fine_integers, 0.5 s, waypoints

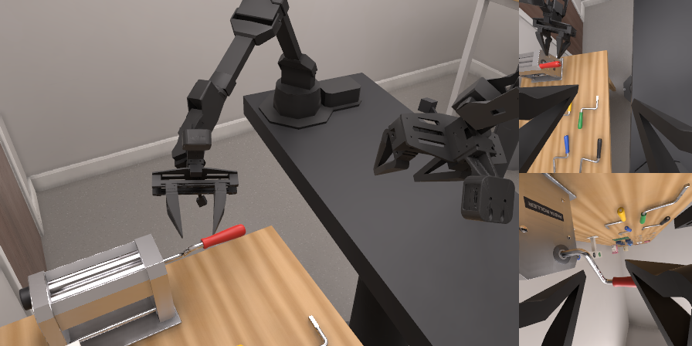R 481 24 964, 24 92 -30, -97 21 -12, 49. L 227 185 1124, 22 -49 -84, -93 15 -33, 66. Camera 582 570 1511, -28 -73 -62, -93 37 -1
48137,2364,96368,-12911,14727,8093,4942,22666,18550,112406,17827,-22762,8216,6600

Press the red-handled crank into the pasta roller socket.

47556,-1155,100222,-12784,14669,8082,6600,22679,18554,112402,17817,-22779,8234,6600
